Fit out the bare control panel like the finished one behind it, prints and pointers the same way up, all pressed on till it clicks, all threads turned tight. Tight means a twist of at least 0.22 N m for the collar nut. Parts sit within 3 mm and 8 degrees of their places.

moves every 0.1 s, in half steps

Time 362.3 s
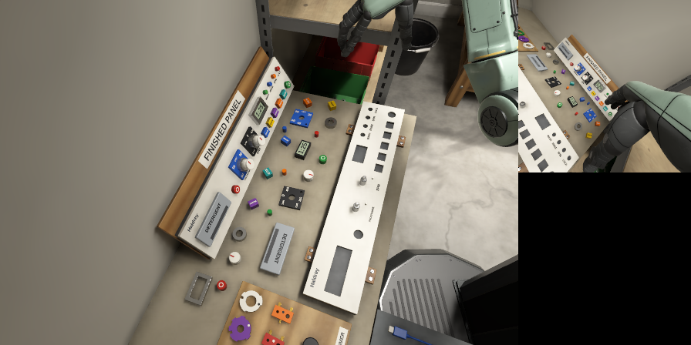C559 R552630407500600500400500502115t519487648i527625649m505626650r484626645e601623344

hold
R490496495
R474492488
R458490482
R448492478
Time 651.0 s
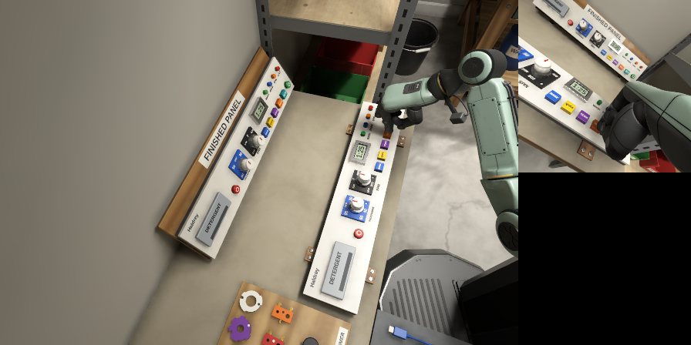C559 R568684388498600502408498538000t527552597i524553647m508552590r486549580e614663305

R507546496i499506502
R507532496
R505514497
R503502498i499506502
R498492501i499506502
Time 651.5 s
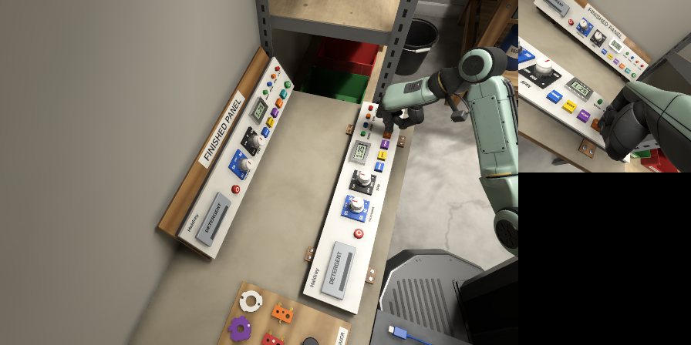C559 R569684388500600500408500538000t527553597i523558649m508552590r486549580e614664305

R481484512
R463480524i500499500
R448488533i500497499
R441498537
R453508530i500498499
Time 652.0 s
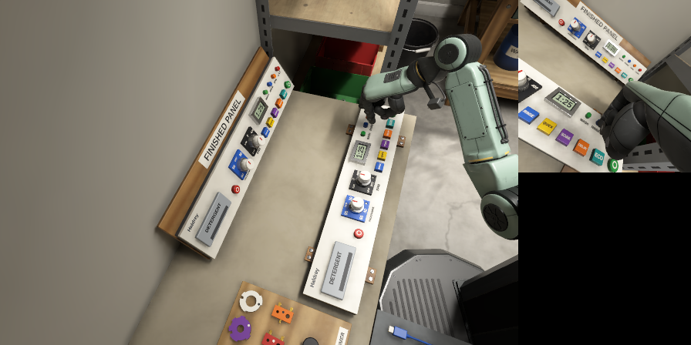C559 R557681396501600499407501538000t527553597i523559649m508552590r486549580e610661314

R470512519
R486508509
hold
hold
R500506500
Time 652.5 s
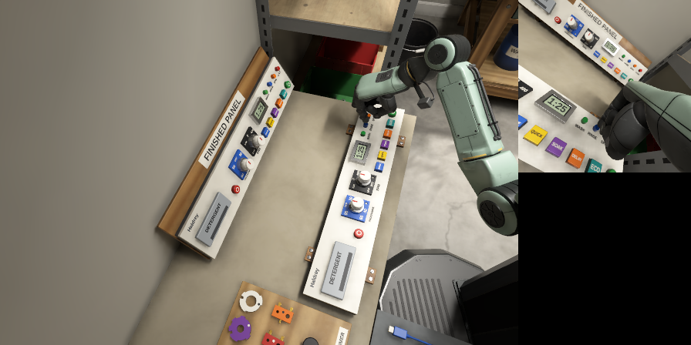C559 R554683397500600500408500538000t527553597i523557649m508552590r486549580e608660316

R502514499
R505524497
R507530496i499503501
R512540493
R515550493
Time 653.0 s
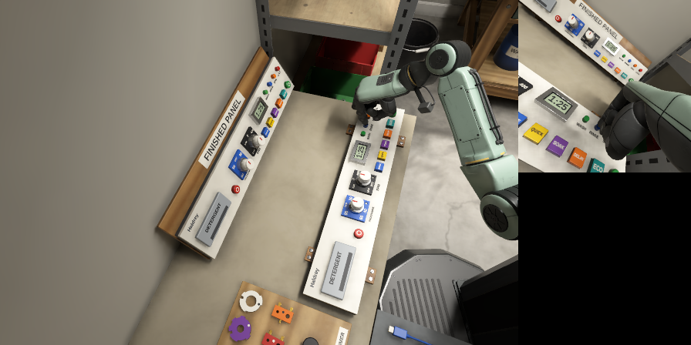C559 R554684397498600502408498538000t527553597i523559649m508552590r486549580e609661314

R515554493
R515550493
R507532496i500502501
R499514498
R496500500i500499500
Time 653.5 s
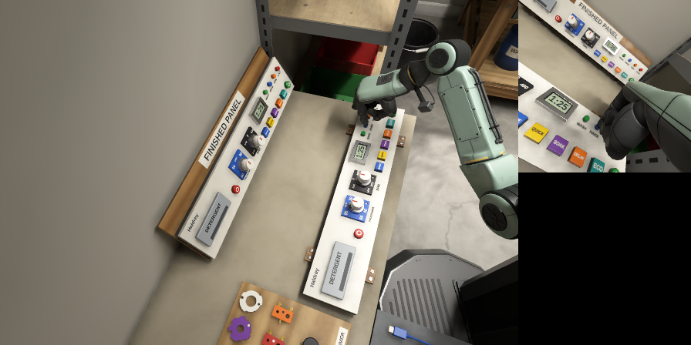C559 R555684397499600500408499538000t527553597i523559649m508552590r486549580e609661315

R500488500i501497499
R522480498i500497499
R548478498i500498499
R567488498i500501500
R572498497
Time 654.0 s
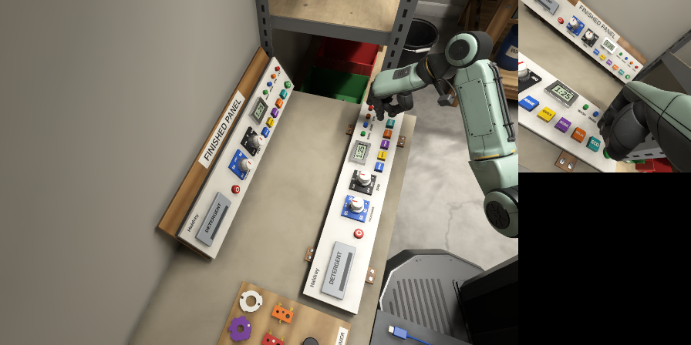C559 R566680397500600500408500538000t527552597i523556649m508552590r486549580e611661315

R557508497i500502501
R537514498
R516514499
R504514500i499500500
R500520500
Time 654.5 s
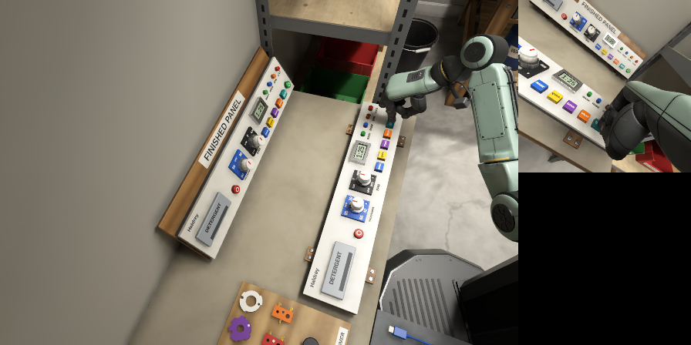C559 R573684397500600500408500538000t527553597i523557649m508552590r486549580e614662312

R500528500
R502538499i500501500
R504548500
R504550500
R505546497i499507502
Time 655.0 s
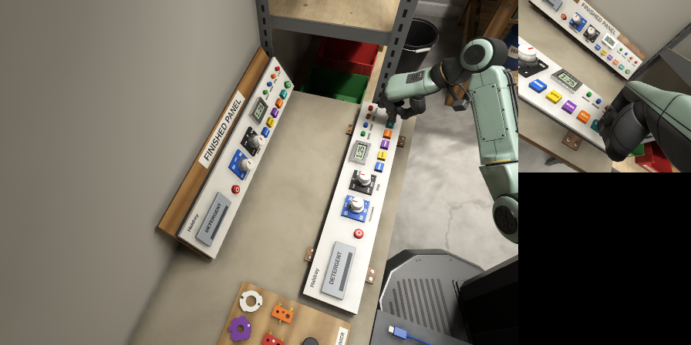C559 R572684397498600501407498538000t527551597i524554647m508552590r486549580e614661312

R505530497i499506502
R505512497
R502500499i499503501
R498490501i499505502
R480482510
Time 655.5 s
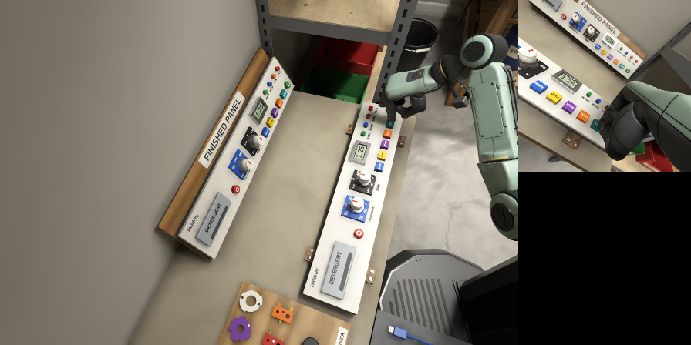C559 R572683397500600500408500538000t527553597i523559649m508552590r486549580e614662313

R462480522i500501500
R445490530i500498499
R439498534
R451506527i500499500
R469512515
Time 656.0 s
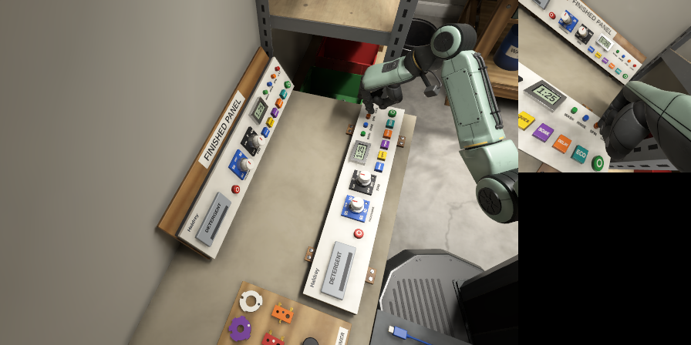C559 R559682404501600499407501538000t527553597i523558649m508552590r486549580e609658321

R485514507i500499500
R498516501
R503524498
R508530497
R513540494
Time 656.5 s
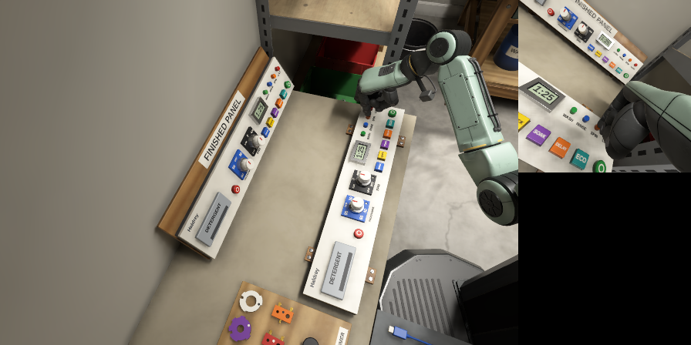C559 R558685405499600501407499538000t527553597i523558649m508552590r486549580e608658321

R515550493
R515552493
R514548491
R507530496
R499512498
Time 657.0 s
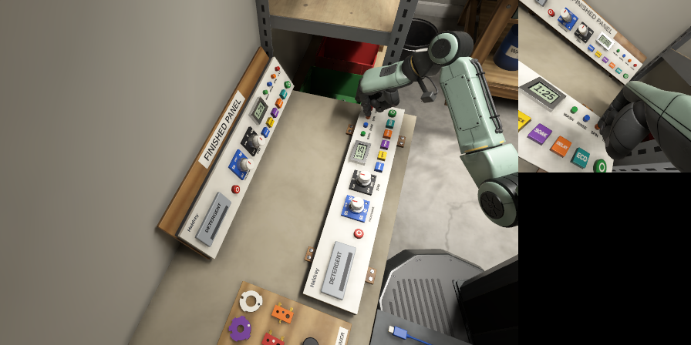C559 R558685405499600501408498538000t527553597i523559649m508552590r486549580e609659320

R497498499
R502486499
R522478501
R547478503
R566488503
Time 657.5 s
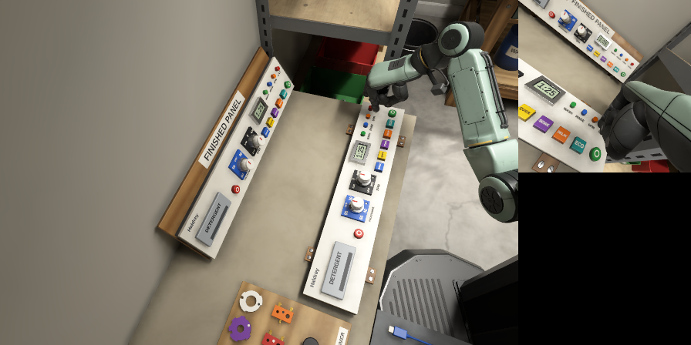C559 R565680405500600500408500538000t527553597i523558649m508552590r486549580e610658322

R573500503
R559508503
R537512503
R517510501
hold
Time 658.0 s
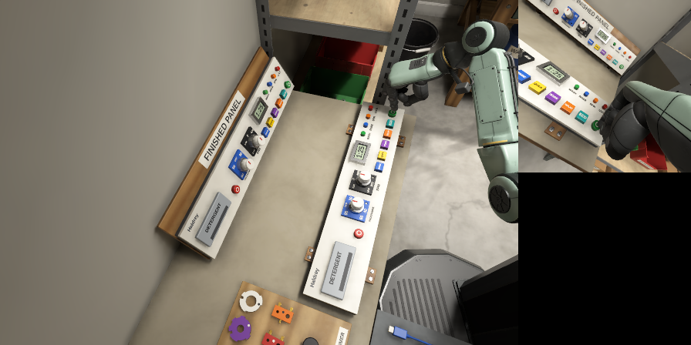C559 R576682406500600500408500538000t527553597i523558649m508552590r486549580e614659321

hold
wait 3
R500498500
hold
hold
hold
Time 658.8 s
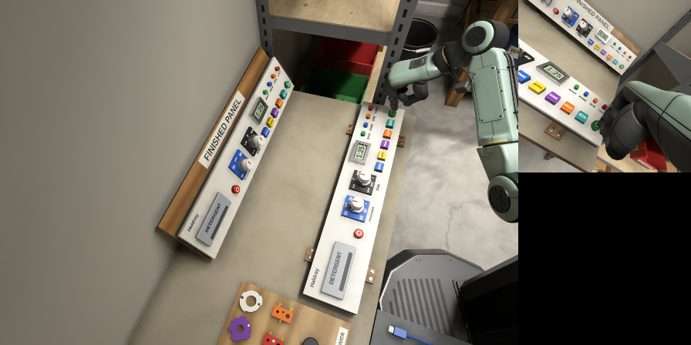C559 R576682406500600500408500538000t527553597i523558649m508552590r486549580e614659321

R500506500
R500512500
R500520500
R500528500
R501540497
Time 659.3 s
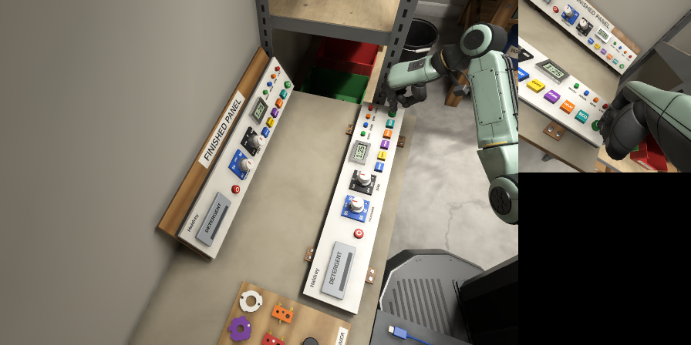C559 R576684407499600501408499538000t527553597i524555648m508552590r486549580e614659320

R502548496i500502501
R504550495i499504501
R506546494i499505502
R506530494i499504501
R506512494i499504502
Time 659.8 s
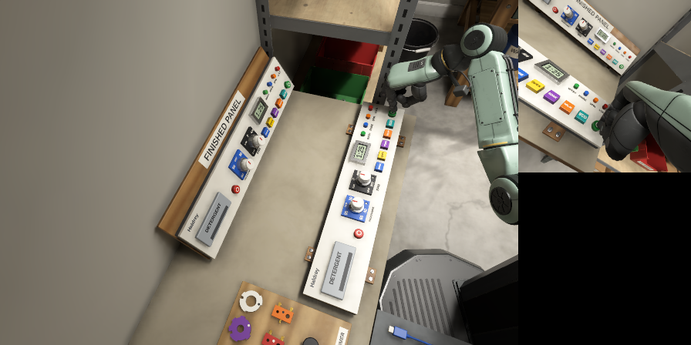C559 R576684407499600501408499538000t527553597i523556648m508552590r486549580e614659320

R504502495i499505502
R499492498i500502501
R481482507500508500500i499503501
R460478516500520500500i500499500
R446488523502526499500
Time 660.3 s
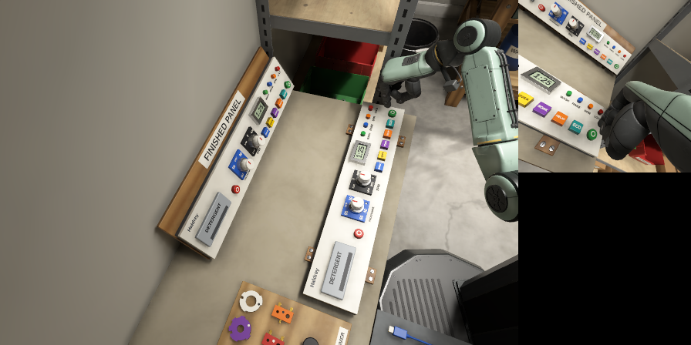C559 R570680409500600500412500547000t527553597i523559649m508552590r486549580e613659322

R441498526502528499500
R452508521500524500500
R470514512501516502500
R486516504501508502500
R498516501
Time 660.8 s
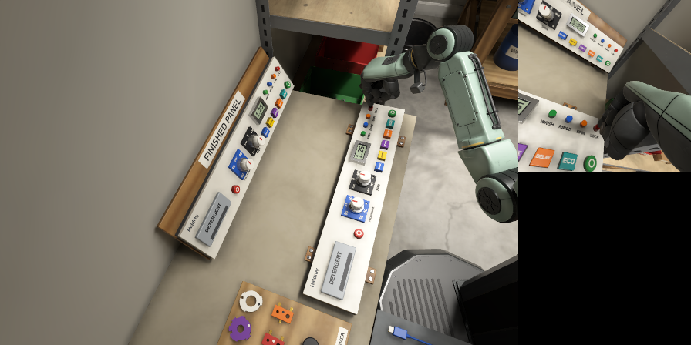C559 R561683413500600500420500560000t527553597i523558649m508552590r486549580e608658322

R503522498
R506530494
R509540492i500499500
R511550488
R511550488i500501500
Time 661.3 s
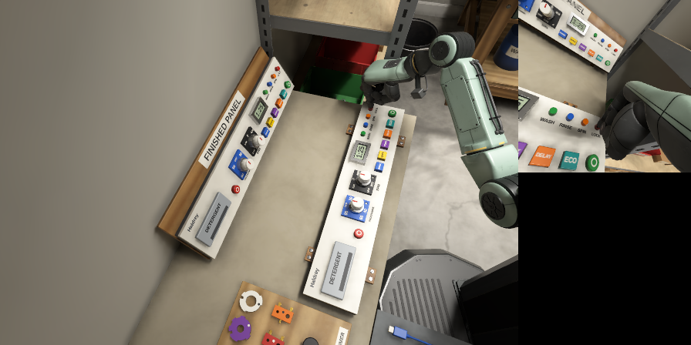C559 R561685413498600503420497560000t527553597i523557649m508552590r486549580e609659320

R510546489i500501500
R506528494
R499508498
R497494499
R497484499
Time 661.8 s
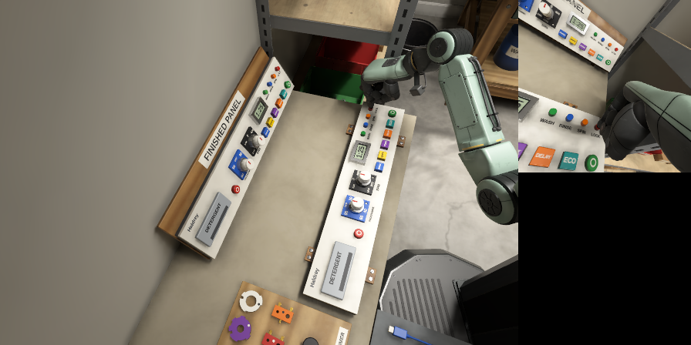C559 R561684413500600500420500560000t527552597i523557649m508552590r486549580e609659321

R497478499i499502501
R500478500
R500488500i500501501
R500496500
hold
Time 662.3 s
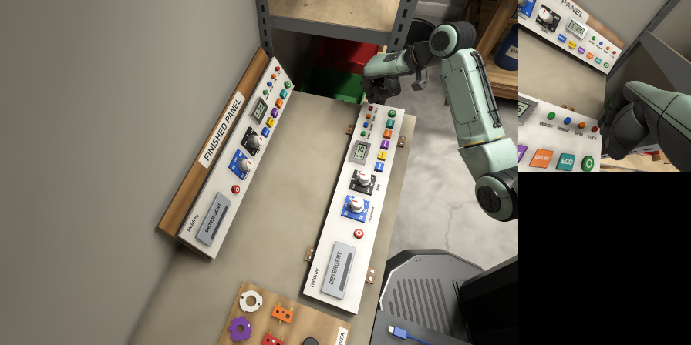C559 R561680413500600500420500560000t527553597i523558649m508552590r486549580e608658322

R500500500
R500496500i500499500
R500476500i500499500
R501456494
R508446464
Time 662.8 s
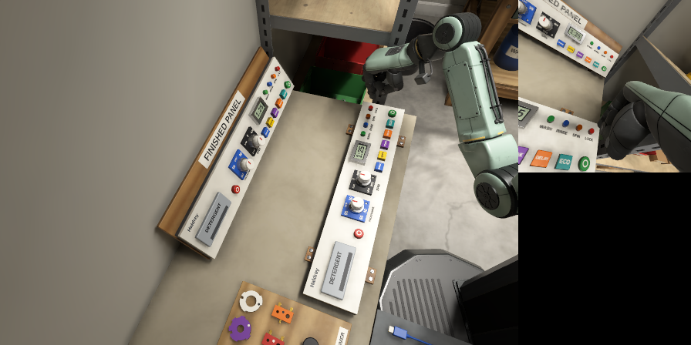C559 R561673411500600500420500560000t527553597i523558649m508552590r486549580e608657324

R517446430
R521454406
R515460400
R485456427
R447452465
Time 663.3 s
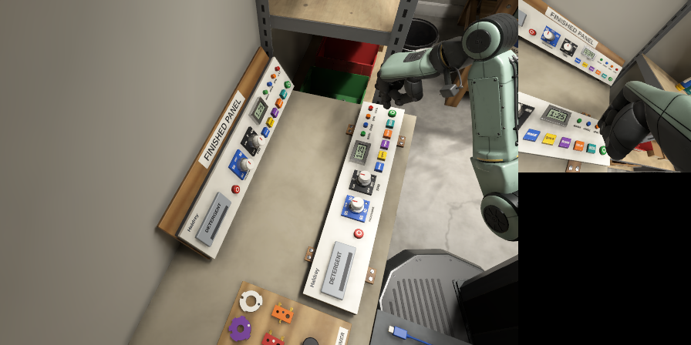C559 R561660390499600501420499560000t527553597i523558649m508552590r486549580e609661314

R424458510
R415466545
R423472551
R438478544
R457484532
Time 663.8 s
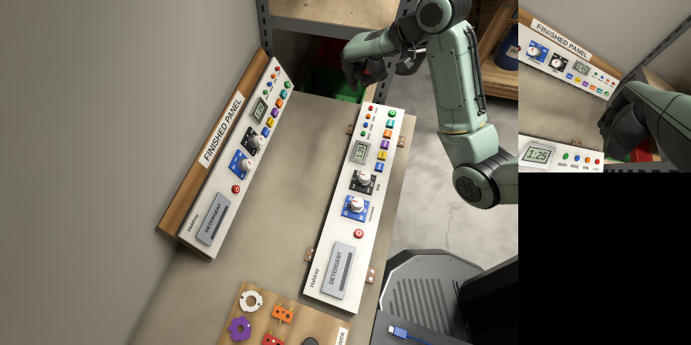C559 R541652400500600499420501560000t527553597i523558649m508552590r486549580e597653328

R471490518
R486496509
hold
hold
hold
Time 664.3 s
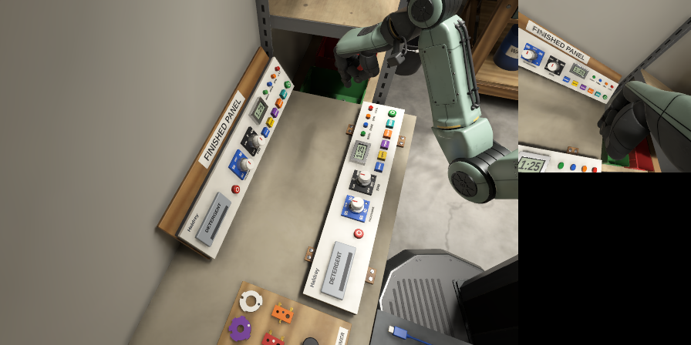C559 R539651401500600500420500560000t527553597i523558649m508552590r486549580e595652331

hold
hold
hold
hold
hold
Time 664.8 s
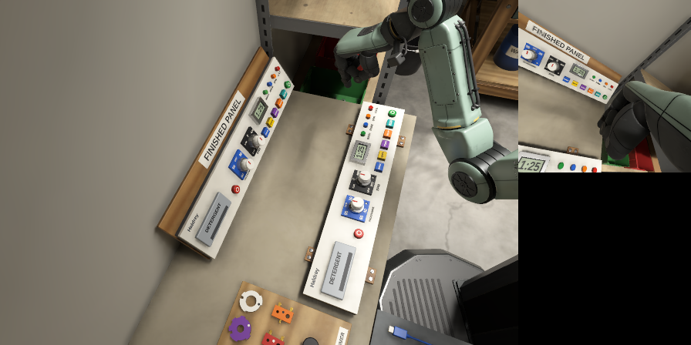C559 R539651401500600500420500560000t527553597i523558649m508552590r486549580e595652331

hold
hold
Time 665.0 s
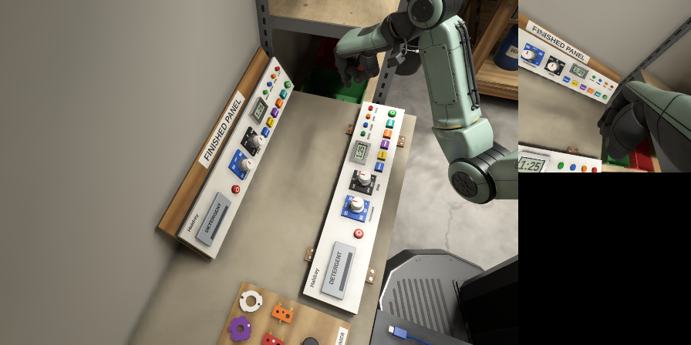C559 R539651401500600500420500560000t527553597i523558649m508552590r486549580e595652331

hold
hold
hold
hold
hold
hold
hold
R500500500
done
